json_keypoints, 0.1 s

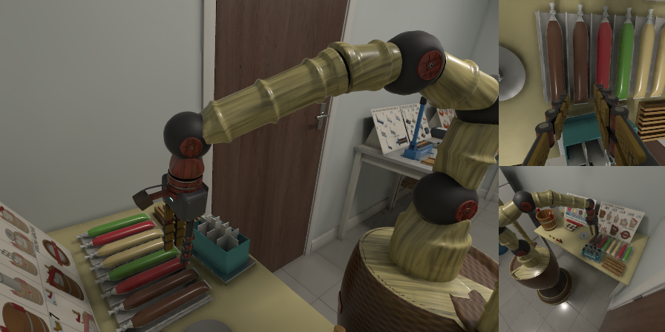R 612 191 134, 15 -14 -98, 78 -59 20, 37. Base. Camera 392 662 540, 15 -92 -37, -98 -19 7
{"arm": {"points": [594.5, 208.1, 251.1, 590.0, 207.8, 127.9, 634.8, 174.4, 139.5]}, "base": [0.0, 0.0, 0.000]}

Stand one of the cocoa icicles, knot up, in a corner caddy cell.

{"arm": {"points": [596.8, 259.6, 225.6, 598.3, 256.6, 102.3, 641.7, 222.7, 116.8]}, "base": [0.1, 0.2, 0.000]}
